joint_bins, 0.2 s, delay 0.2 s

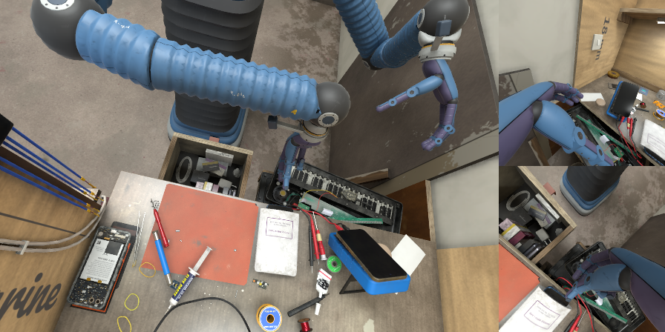R joints 91 -7 -92 86 75 -87 -89, 646 333 58, 74 4 -67, -67 -1 -74, 24, tips 15 23 145, 23 62 142, 6 62 142, -9 31 70. L joints -2 46 41 141 43 -91 90, 510 551 217, 66 -37 -65, -45 -89 5, 116, tips 15 27 139, 23 -111 142, 6 -111 142, -11 -111 137. Torso joints 282. Camera 887 181 669, -39 8 -92, -18 97 16

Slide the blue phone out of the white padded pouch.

128 128 128 128 128 128 128 61 128 128 128 128 128 128 128 128 128 128 128 128 128 128 128 128 128 128 128 255 128 128 128 128 128 128 128 128 128 128 128 128 128
